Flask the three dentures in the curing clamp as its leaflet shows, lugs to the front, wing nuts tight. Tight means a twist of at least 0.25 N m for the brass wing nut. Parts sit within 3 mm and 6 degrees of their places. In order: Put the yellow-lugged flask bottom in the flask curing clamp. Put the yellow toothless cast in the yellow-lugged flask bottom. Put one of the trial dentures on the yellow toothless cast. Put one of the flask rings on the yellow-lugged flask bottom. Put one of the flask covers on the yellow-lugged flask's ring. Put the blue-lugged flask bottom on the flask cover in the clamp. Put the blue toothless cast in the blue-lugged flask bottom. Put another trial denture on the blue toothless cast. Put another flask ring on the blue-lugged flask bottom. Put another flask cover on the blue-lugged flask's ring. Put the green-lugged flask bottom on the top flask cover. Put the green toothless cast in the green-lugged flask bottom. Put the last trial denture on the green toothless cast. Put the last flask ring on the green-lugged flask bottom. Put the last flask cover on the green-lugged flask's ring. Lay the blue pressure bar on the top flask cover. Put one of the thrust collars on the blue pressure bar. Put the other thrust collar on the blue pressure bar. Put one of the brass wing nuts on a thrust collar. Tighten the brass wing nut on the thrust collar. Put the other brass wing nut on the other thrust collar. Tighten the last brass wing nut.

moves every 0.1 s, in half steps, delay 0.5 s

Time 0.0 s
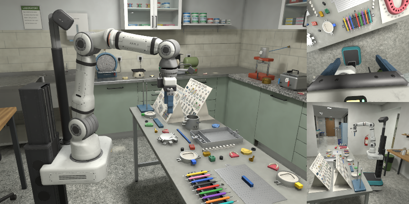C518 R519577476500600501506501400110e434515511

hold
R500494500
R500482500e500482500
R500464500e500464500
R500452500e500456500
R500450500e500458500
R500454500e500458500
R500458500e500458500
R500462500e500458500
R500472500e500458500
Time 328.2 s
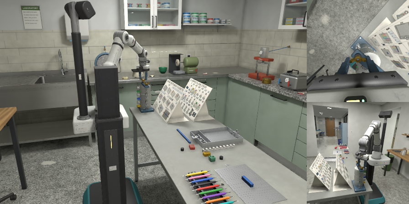C518 R481611775500600500584500445049e445515699

hold
R498502501501504502500
R498498501
R487496500
R474494503500500500500
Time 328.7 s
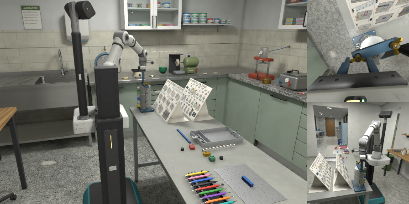C518 R481611775500600500496500400050e445515699

R472496513
R476498525
R489500540
R500500547
R503500531
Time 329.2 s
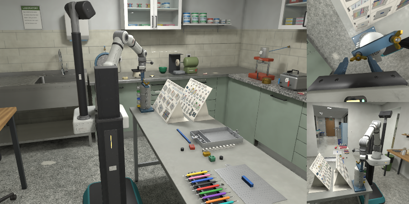C518 R479611776500600500491500400060e445515699

R503500510
hold
hold
R505502522500492500500
R514500538500484500500
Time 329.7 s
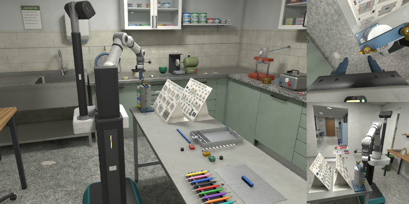C518 R475611784500600500491500400060e443518703

R533502530500480500500
R552500509500480500500
R553498482502480499500
R540500464502480499500
R510500450500480500500
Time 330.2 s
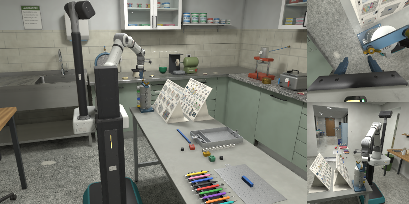C518 R476611788500600500495500400060e444520706

R484500446499478498500
R456500456499478498500
R436498470500480500500
R431498495498480501500
R437498519498480501500
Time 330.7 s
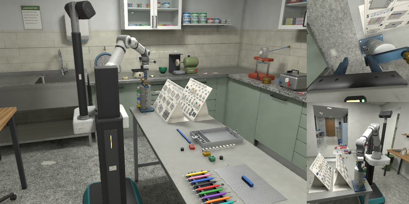C518 R487611786500600501513501401059e449523707

R461500541498480501500
R488502551500480500500
R518502550500480500500
R542502541500480500500
R555500516500480500500
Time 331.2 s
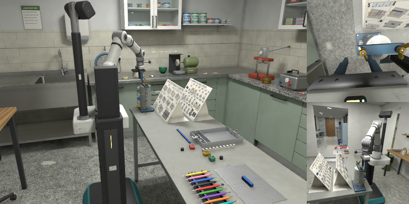C518 R474611778500600500533500406060e443515699

R556500492501480502500
R539498465501480502500
R516498447502480499500
R487498441500480497500
R463498443499480498500
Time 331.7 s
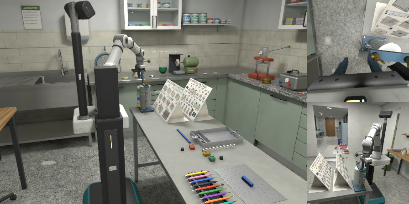C518 R476611789500600500550500413060e443521707

R445500460498480501500
R435500481498480501500
R444500511499480498500
R460500536500480500500
R488500551498480501500
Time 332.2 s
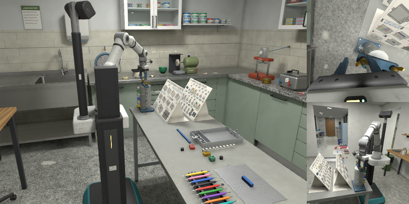C518 R480611779500600501565501424060e446518702

R513500557500480500500
R537502545500480500500
R549500524500480500500
R552500493500480500500
R543500467502480499500
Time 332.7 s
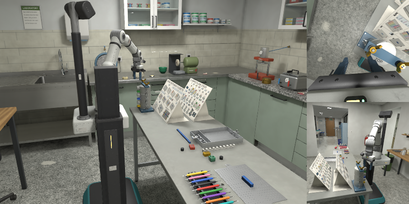C518 R467611779500600500578500438060e439514699

R522500445502480499500
R499500433500478500500
R475498435500478500500
R455498449500480500500
R444498477500480500500
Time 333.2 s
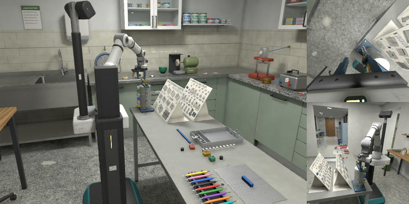C518 R477611785500600500588500453059e444520706

R445500506497480500500
R461502535497480500500
R480502554500480500500
R505500556501480502500
R528500549500480500500
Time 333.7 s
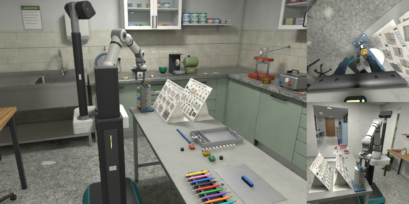C518 R473611771500600501596500472060e441512695

R545500525500480500500
R551502499500480500500
R541500465500480500500
R525500448500482500500
R508500460500488500500
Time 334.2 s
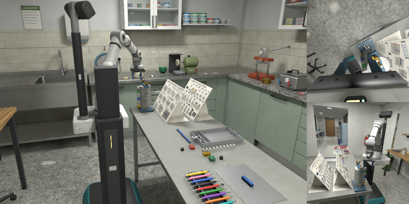C518 R468611781500600500599500490060e439515700

hold
hold
hold
hold
R504498499500496500470
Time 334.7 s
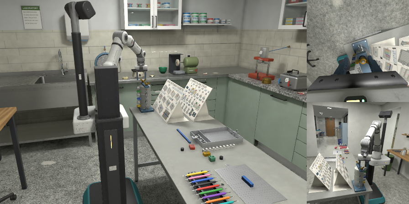C518 R477612776500600500600500508060e443515699

R510498499500492500500
R514500498500488500500
R517500499500486500500
R514500498500488500500
R509500498500498500500
R504500499500542500500
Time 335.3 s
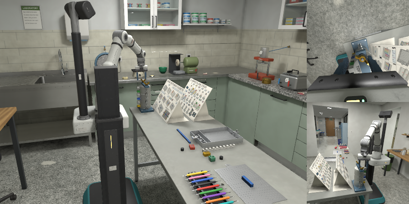C518 R478612775500600500599500511058e443515698

R503500500500588500500
R503500500500610500500
R503500500502614499500
R503500500502616499500
R501500502503616500500
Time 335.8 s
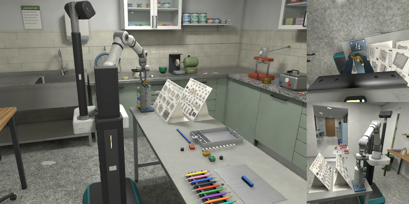C518 R481612775500600500599500515031e445515698

R501498502501616502500
R503498500500616500500
R503498500502616499500
R503498500502608499500
R503498500502568499500
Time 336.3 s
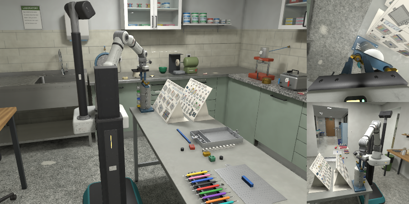C518 R481612775500600500565500424031e445515699

R502498499500526500500
hold
hold
R502500499502544499500
R502500499502580499500
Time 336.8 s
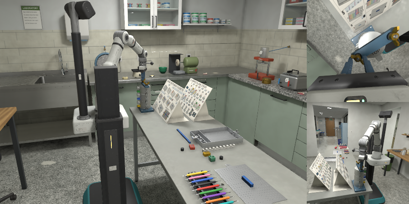C518 R481612775500600500472500404032e445515699

R502500499500562500500
R500498500500526500500
hold
hold
hold
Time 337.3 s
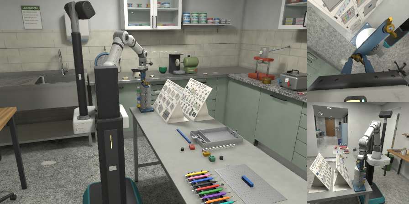C518 R481612775500600500450500414032e445515698

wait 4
R500498500500514500500
R500498500500524500500
R500498500500520500500
hold
hold
